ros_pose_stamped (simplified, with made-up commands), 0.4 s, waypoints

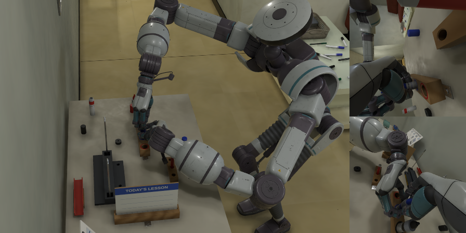R 745 -58 124, 1 0 -100, 72 70 1, 20, tips 22 36 153, 34 77 155, 9 76 155. L 744 -53 72, 43 -74 -52, 87 50 0, 17, tips 21 -39 153, 33 -76 154, 9 -76 154. Base. Camera 1306 1384 1384, -35 -70 -62, -91 41 4
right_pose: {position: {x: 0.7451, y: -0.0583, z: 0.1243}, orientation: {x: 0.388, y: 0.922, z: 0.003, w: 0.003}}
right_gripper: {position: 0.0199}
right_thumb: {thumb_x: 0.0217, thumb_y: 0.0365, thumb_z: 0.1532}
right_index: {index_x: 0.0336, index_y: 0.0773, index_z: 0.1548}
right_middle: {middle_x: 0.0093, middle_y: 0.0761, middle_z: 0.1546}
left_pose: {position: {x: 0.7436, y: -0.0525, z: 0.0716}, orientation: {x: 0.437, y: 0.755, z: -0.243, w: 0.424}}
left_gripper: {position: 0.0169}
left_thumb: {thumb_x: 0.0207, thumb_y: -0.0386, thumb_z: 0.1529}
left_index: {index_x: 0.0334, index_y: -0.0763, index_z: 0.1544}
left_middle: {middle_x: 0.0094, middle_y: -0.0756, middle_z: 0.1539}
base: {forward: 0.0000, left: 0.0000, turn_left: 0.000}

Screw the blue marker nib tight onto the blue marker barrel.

right_pose: {position: {x: 0.7433, y: -0.0575, z: 0.1243}, orientation: {x: 0.618, y: 0.786, z: 0.003, w: 0.002}}
right_gripper: {position: 0.0018}
right_thumb: {thumb_x: 0.0226, thumb_y: 0.0516, thumb_z: 0.1490}
right_index: {index_x: 0.0324, index_y: 0.0703, index_z: 0.1526}
right_middle: {middle_x: 0.0082, middle_y: 0.0709, middle_z: 0.1522}
left_pose: {position: {x: 0.7439, y: -0.0520, z: 0.0713}, orientation: {x: 0.437, y: 0.755, z: -0.243, w: 0.424}}
left_gripper: {position: 0.0023}
left_thumb: {thumb_x: 0.0232, thumb_y: -0.0535, thumb_z: 0.1488}
left_index: {index_x: 0.0328, index_y: -0.0681, index_z: 0.1524}
left_middle: {middle_x: 0.0090, middle_y: -0.0700, middle_z: 0.1516}
base: {forward: -0.0006, left: -0.0005, turn_left: 0.000}
